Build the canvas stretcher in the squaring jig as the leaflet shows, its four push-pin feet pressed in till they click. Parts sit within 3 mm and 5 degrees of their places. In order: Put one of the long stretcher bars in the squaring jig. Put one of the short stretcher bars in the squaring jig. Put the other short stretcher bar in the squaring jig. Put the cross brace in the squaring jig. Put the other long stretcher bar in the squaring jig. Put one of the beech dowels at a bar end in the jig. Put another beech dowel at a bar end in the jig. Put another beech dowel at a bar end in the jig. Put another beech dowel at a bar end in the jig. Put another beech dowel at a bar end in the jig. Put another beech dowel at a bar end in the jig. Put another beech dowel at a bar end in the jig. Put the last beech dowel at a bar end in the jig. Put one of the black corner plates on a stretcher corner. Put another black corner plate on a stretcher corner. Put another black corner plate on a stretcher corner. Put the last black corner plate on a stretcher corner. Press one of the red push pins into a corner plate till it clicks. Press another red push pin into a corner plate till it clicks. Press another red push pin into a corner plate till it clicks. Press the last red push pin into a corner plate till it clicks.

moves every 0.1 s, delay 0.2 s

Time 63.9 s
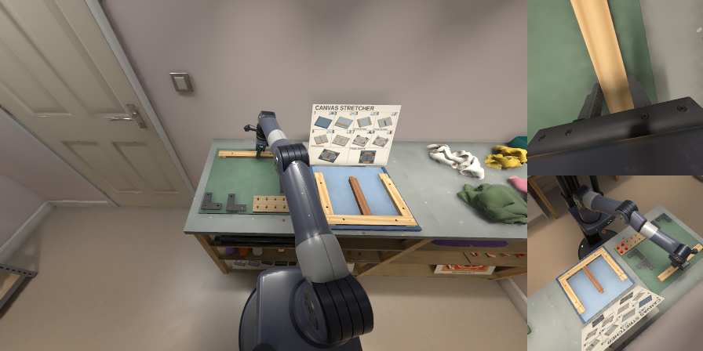C549 R493666429479598506502495600040e521594344

R507474497500501500490
R514465487499506500500
R521461476498511499500
R527466463496518498500
R532475453494524498500
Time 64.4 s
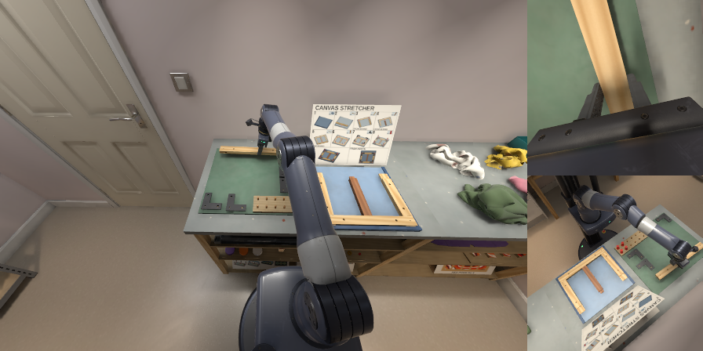C549 R497655426480598506509496600039e522585341

R533484448494527498500
R534489446494528498500
R534493446494529497500
R535494447493531497500
R536495449494532497500
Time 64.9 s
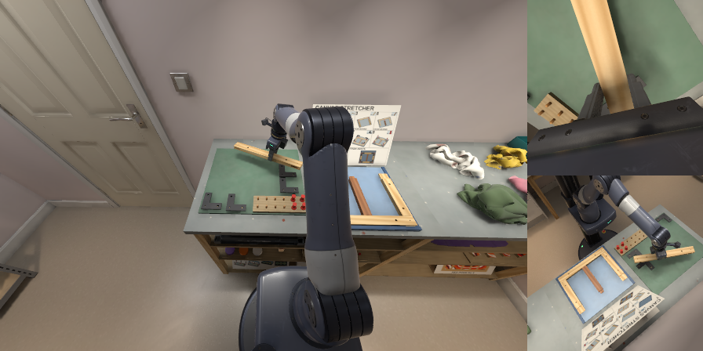C549 R513645400486599505553503585039e529554323

R538495450495534497500
R539495455495534496500
R540496461496535496500
R540498469497535496500
R541499475497536495500
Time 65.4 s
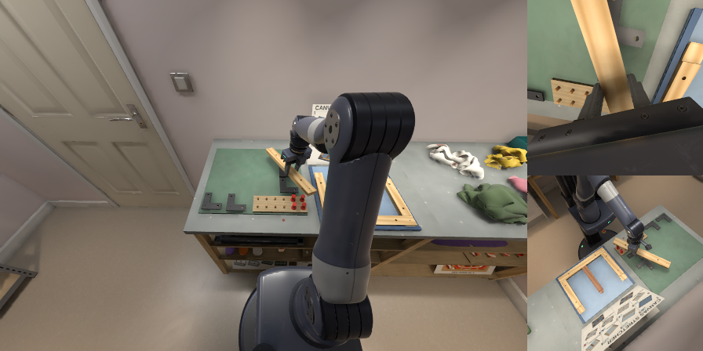C549 R533643374494600502593504537039e537538304

R541499484497535495500
R541500492498535495500
R541501500500535495500
R541502509501535495500
R540504520501534495500
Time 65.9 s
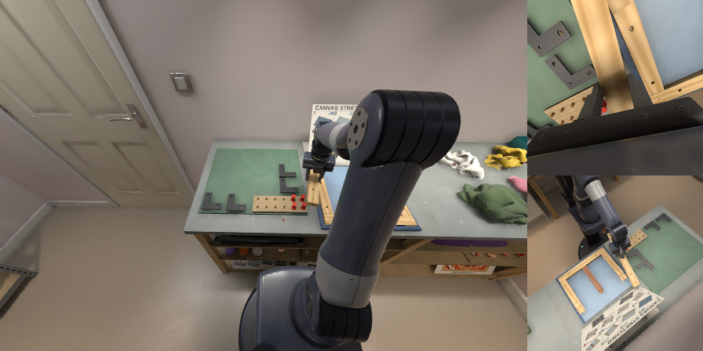C549 R557643365504600498593496465039e544535298

R541506529501535494500
R541506536502535494500
R542507541503535494500
R542510542504534493500
R542514542505534493500
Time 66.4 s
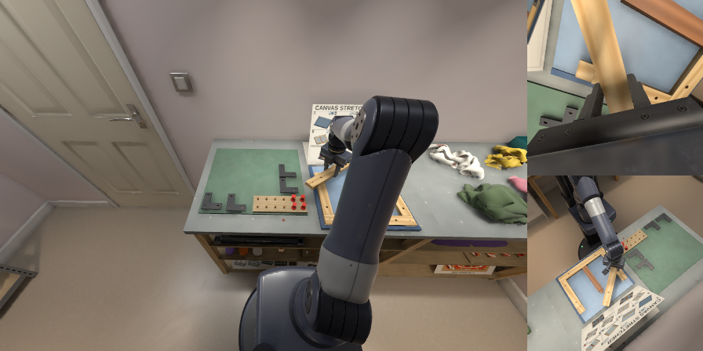C549 R577645378512599495557490418039e551542309

R540520538505531494500
R538526533505527494500
R527527521504518496500
R515524509502509498500
R506513502501503499500
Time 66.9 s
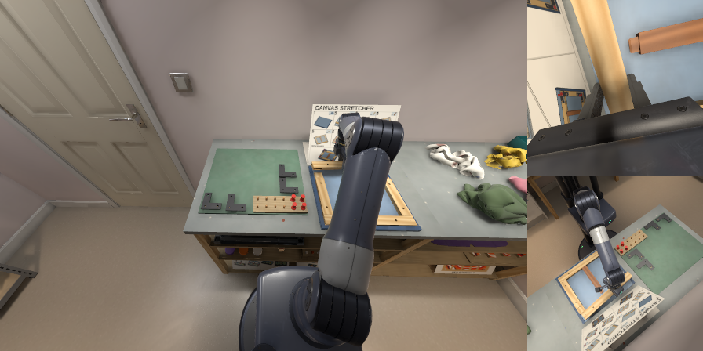C549 R598656398520598493502493400039e561563327

hold
hold
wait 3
R499499500
hold
R499499499
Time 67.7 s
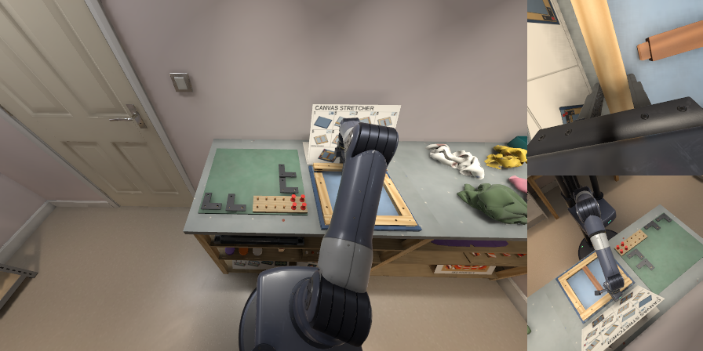C549 R601661399520598493497494400039e563568331

hold
hold
R502502499500500498500
R505504499500500497500
R504506499
R501506498
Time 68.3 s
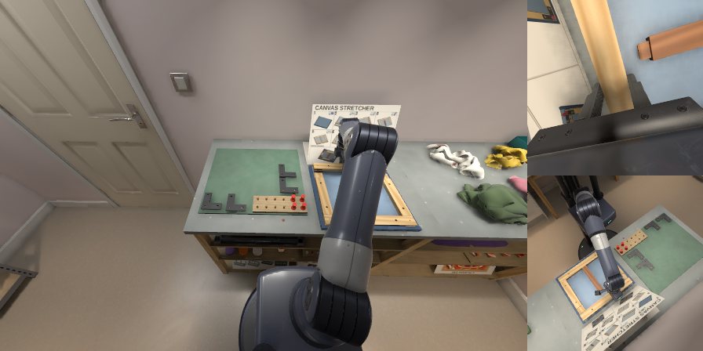C549 R601662400521597493497494400039e563569331

R498504498500500499500
R497501499
R498500499501500500500
R499501499501500501500
R500502499500500502500
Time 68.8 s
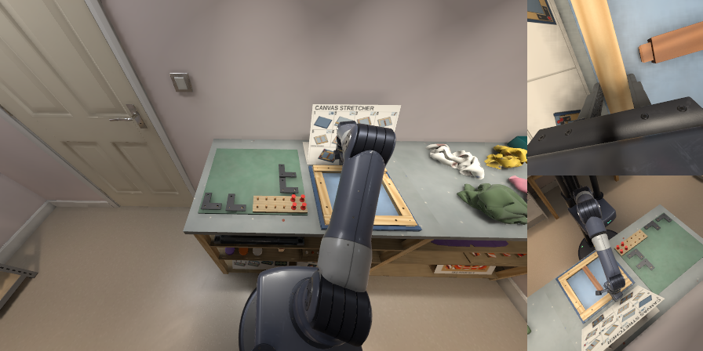C549 R601665399524597493497494400039e563570332

R500503499
R500503499500500502500
hold
hold
R500499499
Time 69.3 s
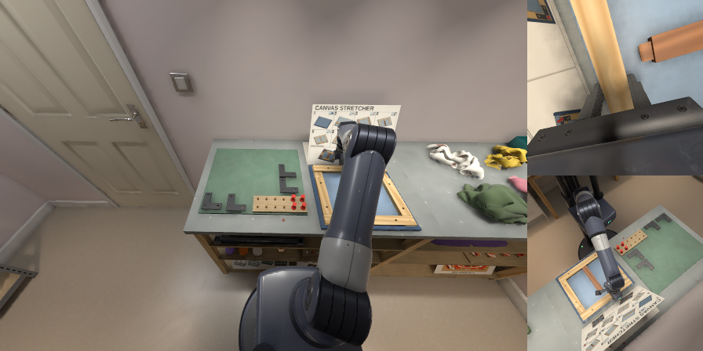C549 R601665400522597494497495400039e563570332

R500495500
R501490503
R501488505
R500493504
hold
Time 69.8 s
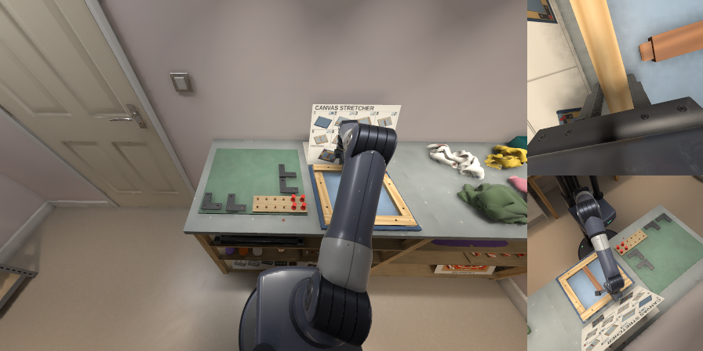C549 R601663400521598494497494400039e563569331

hold
R500498499
hold
hold
R498501496500500501500
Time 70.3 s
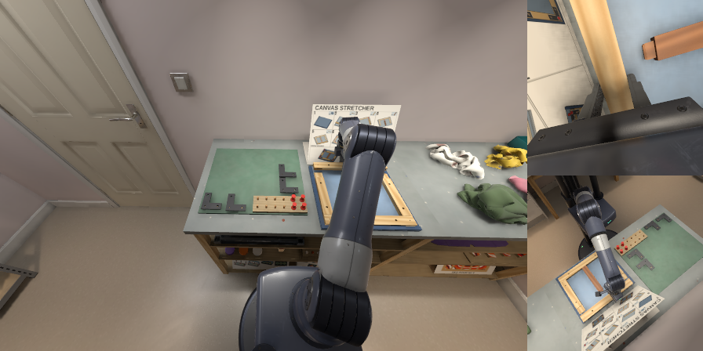C549 R601661401521598494497494400039e563570332

R497503494499499502500
R498505494
R499506497500500501500
R501504498
R503501499
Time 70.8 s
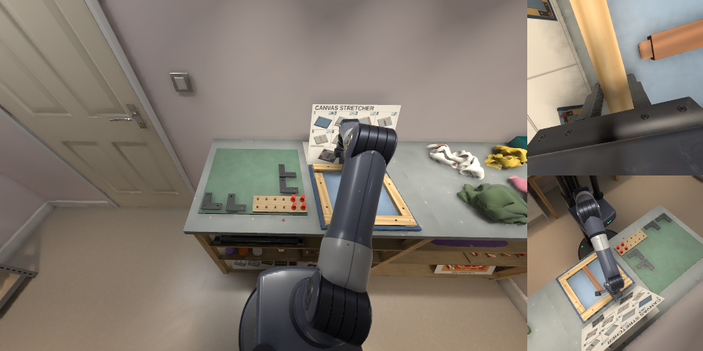C549 R600663400519598493498494400039e563569331

R503500499500500499500
R501502499500500498500
R500503499
R500502499500500498500
R500501499
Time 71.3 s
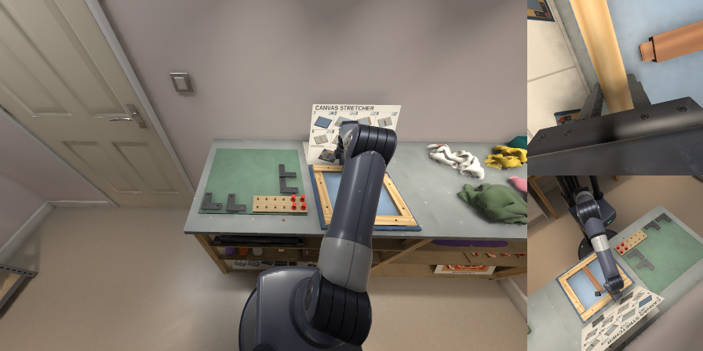C549 R601665400520598493498494400039e564570332

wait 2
R500501498
R500500496
R500499494
R500499492
R500499493
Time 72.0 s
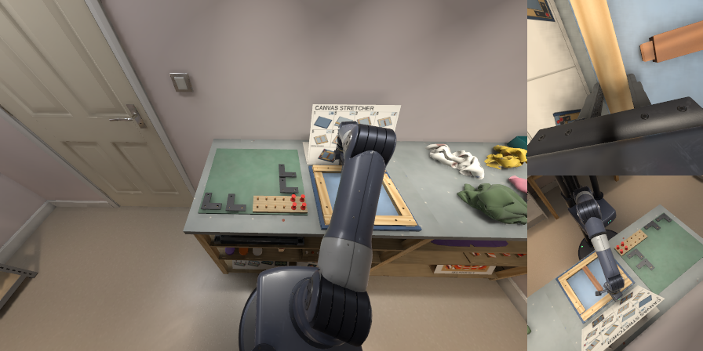C549 R601665399521598494498494400039e563570332

R500499493
R500499494
R500499493
R500499493
R500499493
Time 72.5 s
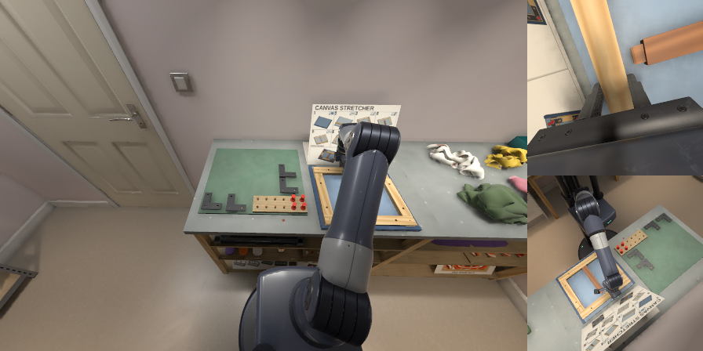C549 R601665396521598494498494400039e563567330

R500499494
R500499494
R500499493
R500499494
R500499494
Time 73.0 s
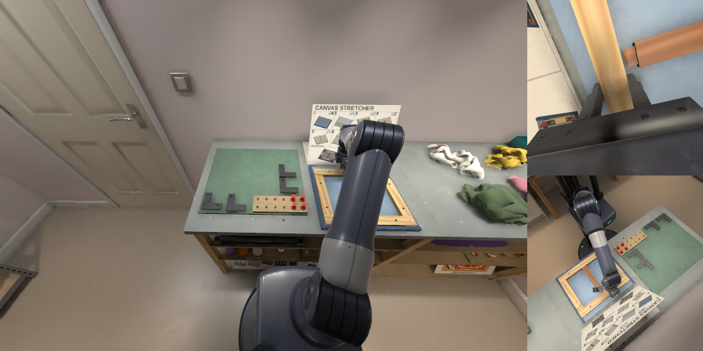C549 R601665393521598494498494400039e563565328

R500499493
R500499493
R500499494
R500499494
R500499493
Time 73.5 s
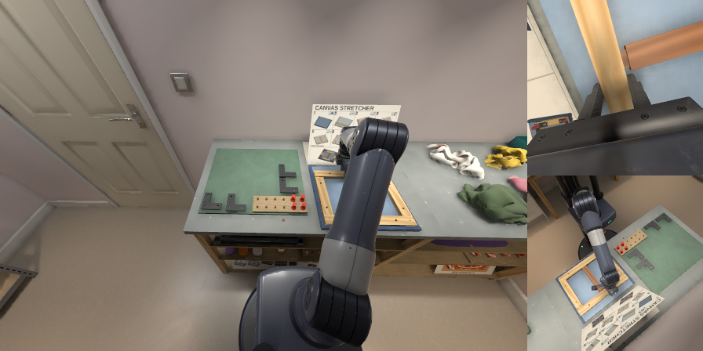C549 R601665390521598494498494400039e563562327

R500499494
hold
R500499499
hold
hold
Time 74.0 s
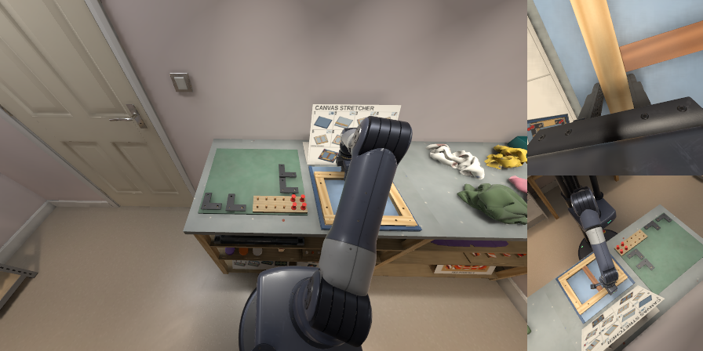C549 R601665388521598494498495400039e563562326

hold
hold
hold
R500499499500500500511
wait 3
R499494499
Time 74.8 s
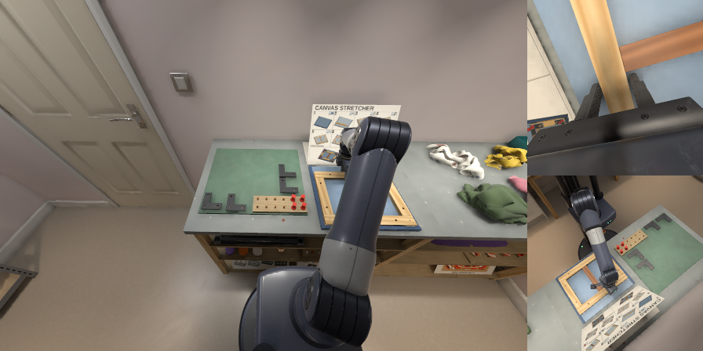C549 R601665389521598494498494400050e563562326

R497485500
R489476497499496501500
R477469491498490502500
R465470484497483503493
R455478476496476505500
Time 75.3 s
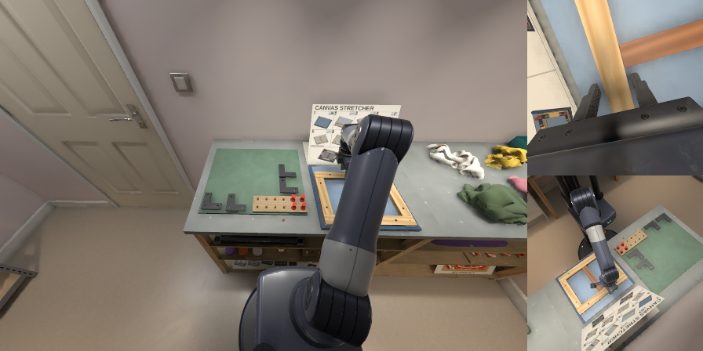C549 R599659388521598494500493400050e561559324

R449488471496472506490
R449494469497471506500
R448498468497469506496
R449500468497469505500
R449500468497469505495
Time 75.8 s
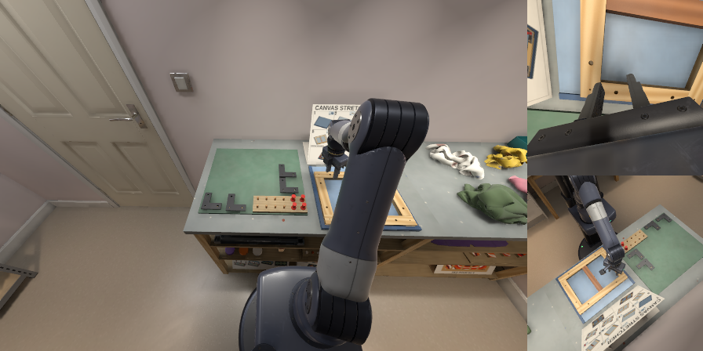C549 R572650375514599496549490413034e548541308

R449500468498469506500
R449501468498469506495
R449502468499469505500
R449505469500469505495
R452509470500471505500
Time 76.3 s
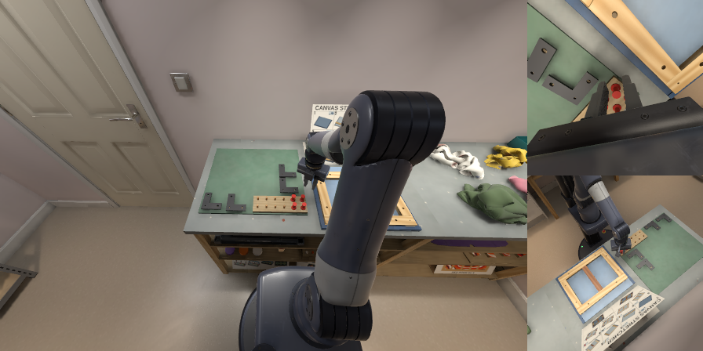C549 R547650360507600498587493450024e540535298

R461514476500476504500
R475517485500485503500
R488514492500492502500
R496507497
hold
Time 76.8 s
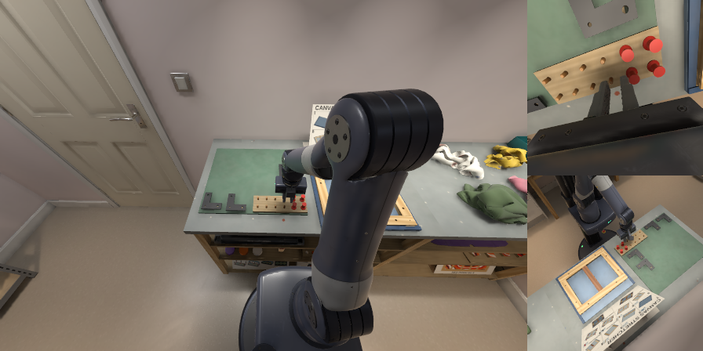C549 R525656347501600500600499496019e533533293

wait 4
R501500500
hold
hold
R501499500
hold
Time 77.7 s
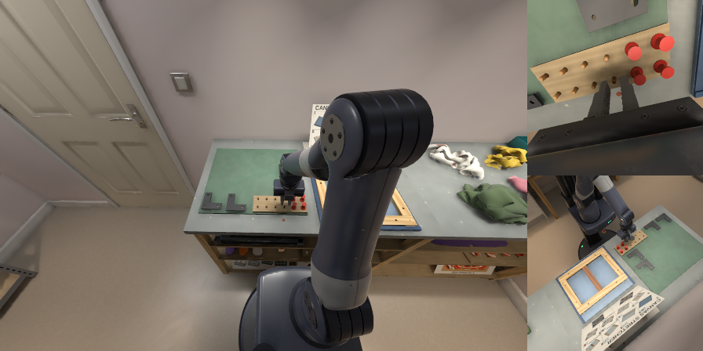C549 R524658346500600500600500498019e532533294

R501501499
R499506498
R498512497
R498514497
R499512498
R500507499
R501504499
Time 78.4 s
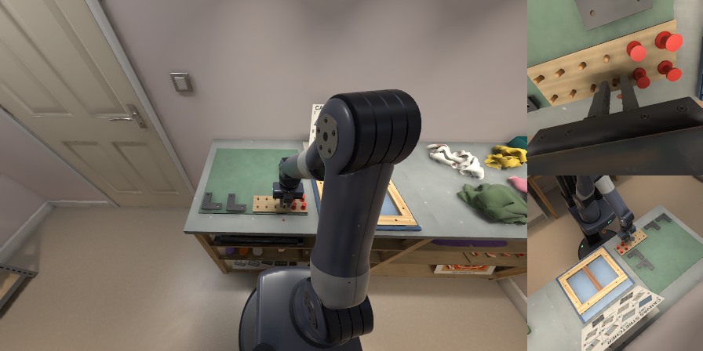C549 R523662345500600500600500498019e531535297

hold
hold
R500500500500500500481
hold
hold
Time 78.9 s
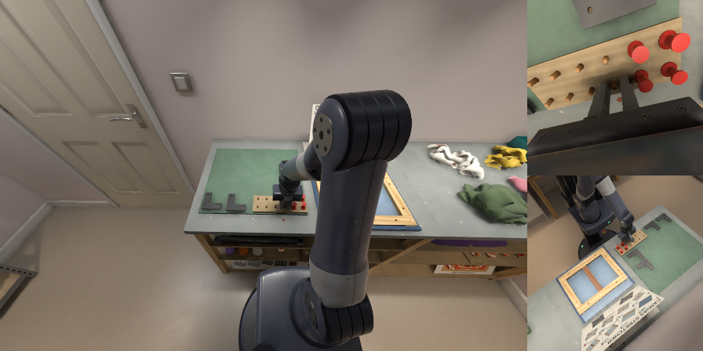C549 R523664345500600500600500498019e531535299

hold
R501497499
R501488499
R502478499
R512469498
